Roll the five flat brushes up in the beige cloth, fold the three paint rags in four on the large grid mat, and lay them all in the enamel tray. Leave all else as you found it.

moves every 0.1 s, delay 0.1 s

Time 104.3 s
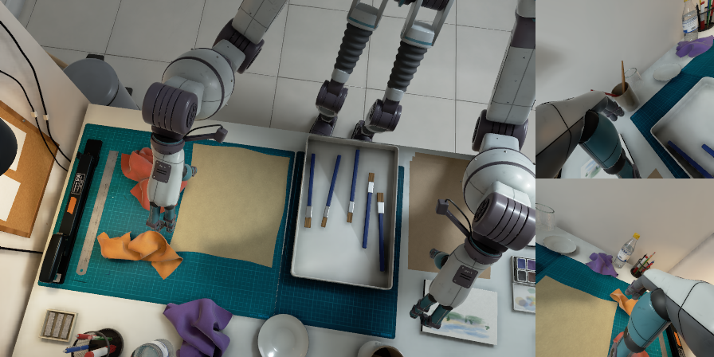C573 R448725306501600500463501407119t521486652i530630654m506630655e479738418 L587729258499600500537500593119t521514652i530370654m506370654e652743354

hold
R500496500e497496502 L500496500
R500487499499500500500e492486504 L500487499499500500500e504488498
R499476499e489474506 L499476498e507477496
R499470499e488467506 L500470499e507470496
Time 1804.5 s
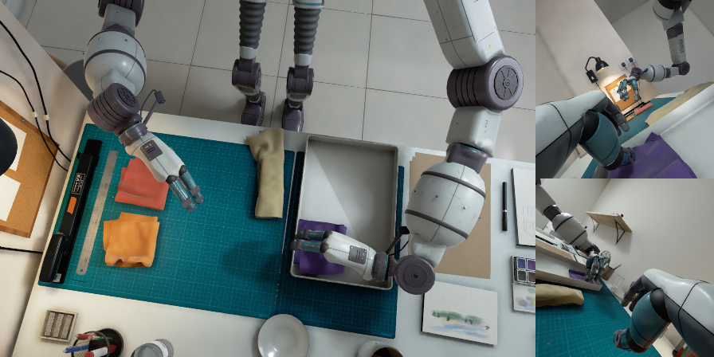C573 R452731312531586459553449432050t521523653i530593655m506593655e395735453 L522745282436575517573566481034t521471654i530417655m506416654e618693362

R501498511501501500500 L494486499499499495500i500499500
R500498512 L488484499498498493500t500501500i500499500m500498500
R500498513500500500500 L484483499498498492500i500499500
R500497513 L484484500498498492500t500502500i500498500e506484493
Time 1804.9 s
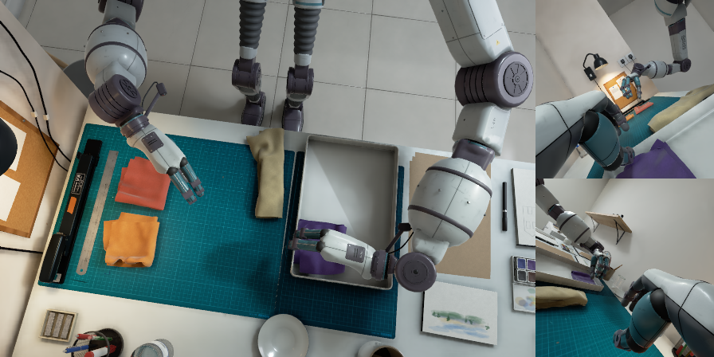C573 R452730316531586460552449431050t521523653i530593655m506593655e395735457 L520740282441580514577561481034t521469653i530415655m506415654e621690361

R499498512 L484484499498498492500m500499500
R499498511 L485484499498498492500m500499500
R500498512 L484483499498498492500t500502500i500498500m500498500
R501498512e501501511 L482484500498498492500
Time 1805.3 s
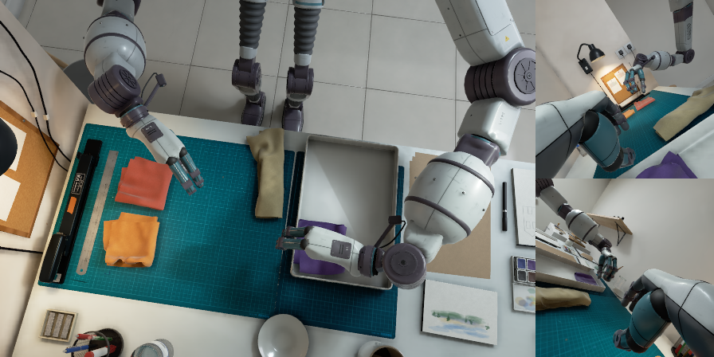C573 R452728321531586459552449432050t521523653i530593655m506593655e393735462 L514734282450586511584552482037t521471653i530413655m506413654e622684358

R501498511 L473490500499499493500t500501500i500499500
R500498510 L464495501499499494500e484492485
R499499508 L459498501499498495500e481493484
R499498508501501500500 L458498501498498495500e480493484
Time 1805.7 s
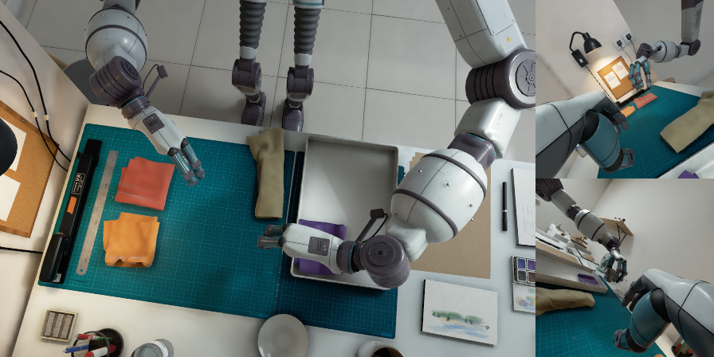C573 R452728326531586459552449432050t521523653i530593655m506593655e393735466 L506729282459591509589542482040t521472653i530412655m506412655e619679353

R501499509 L458499501499498495500e477495484
R501498510 L459498501499498495500e475494483
R500498509 L459498501499498495500e475493484
R500498509 L458499502498499495500e473492484
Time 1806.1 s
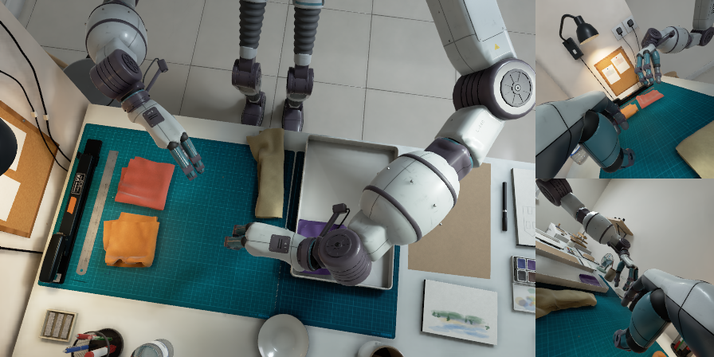C573 R452727329530586460552450431050t521523653i530593655m506593655e393734469 L488729282466594507593534484040t521472653i530412655m506412655e610676347

R500499509 L458498501498499495500
R500499509 L459498501498498494500
R500498509501501500500 L459499502499498494500
R500498509 L459498501499498495500e468489485
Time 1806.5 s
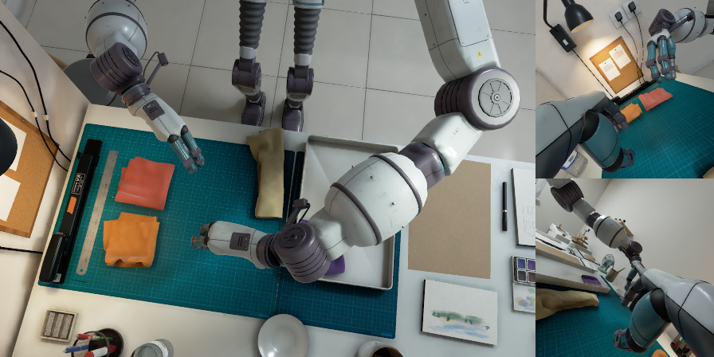C573 R452726334530586460552450431050t521523653i530593655m506593655e393733473 L470728282475597504596526486040t521472653i530412655m506412655e597673340

R500499507 L462503502499498496500e469491487
R500500505 L466506502499498496500e472495491
R500499504 L468509503499499497500e472498493
R500499504 L469509502499499497500
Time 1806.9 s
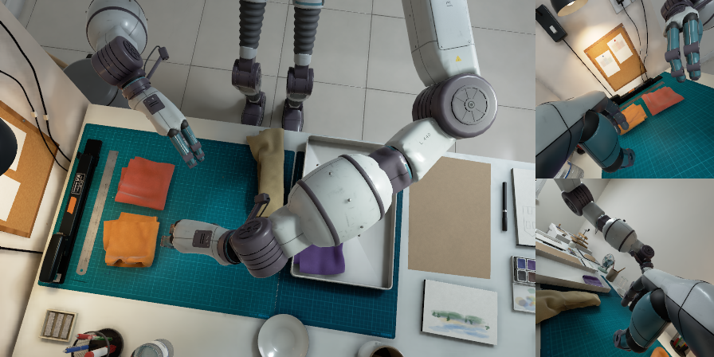C573 R452726337530587460551450430050t521523653i530593655m506593655e393733476 L454730283482598503598519488040t521472653i530412655m506412655e584670334

R499499503 L468510502499498497500
R499500503 L468510503499498497500
R499500504 L468509503499499497500
R500500504 L468509502499499497500e468496496
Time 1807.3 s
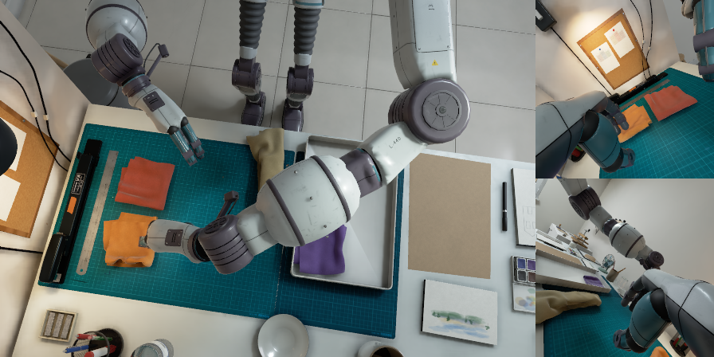C573 R452725338530587460551450430050t521523653i530593655m506593655e392733477 L441734284486599502599514490040t521472653i530412655m506412655e571670332

R500500504 L468509502499498497500
R500500503 L470509502499498497500
R500499502 L481505502499499498500
L493502501
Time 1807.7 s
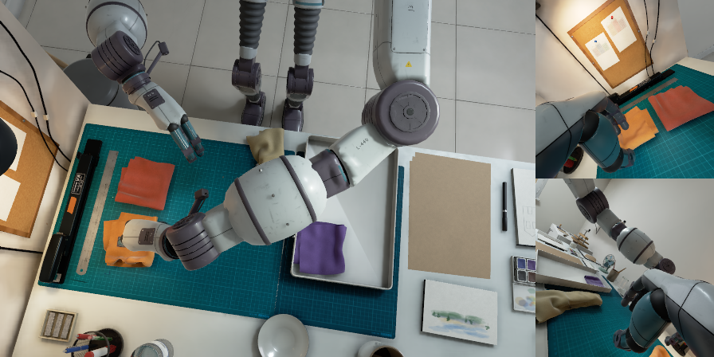C573 R451726340530587460551450430050t521523653i530593655m506593655e392732479 L430737285490599501599510492040t521472653i530412655m506412655e557669331

hold
hold
hold
hold
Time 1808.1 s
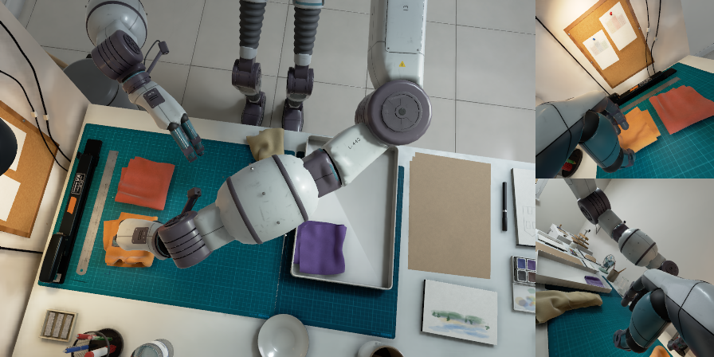C573 R452725340530587460551450430050t521523653i530593655m506593655e392732479 L427738285491600501599509492040t521472653i530412655m506412655e556669331

hold
L499500501
hold
hold
hold
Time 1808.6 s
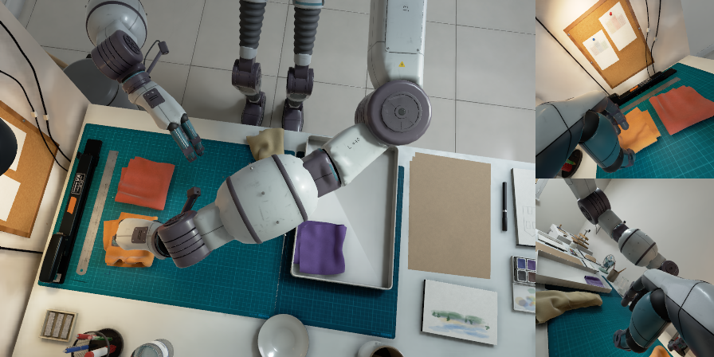C573 R452725340530587460551450430050t521523653i530593655m506593655e392732479 L426738285491600501599509492040t521472653i530412655m506412655e556669331

L498506500500500499500
L496512500t500501500m500499500
L494515500500501498500
L495514499i500499500
L494513500500501498500
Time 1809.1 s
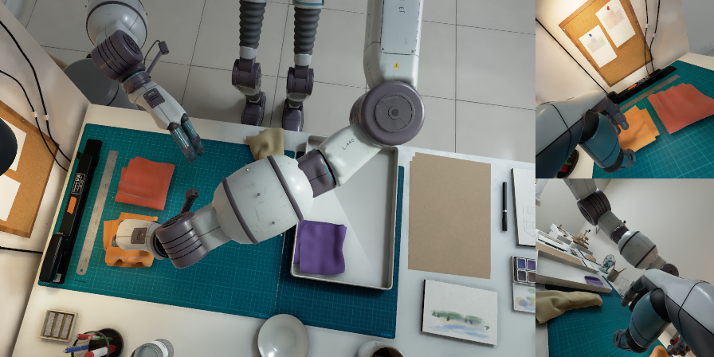C573 R452725340530587460551450430050t521523653i530593655m506593655e392732479 L425742285493600501599507492041t521473653i530412655m506411655e553671332

L495515501e489502502
L497512500e492502502
L499510500
L500510500
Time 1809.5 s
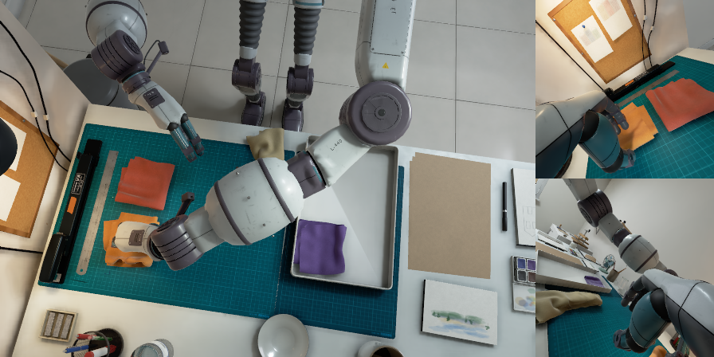C573 R451725340530587460551450430050t521523653i530593655m506593655e392732479 L423747285494600501599506491042t521473653i530411655m506411655e548672333

L500510500
L500507500
L500506500
L501506500499500501500
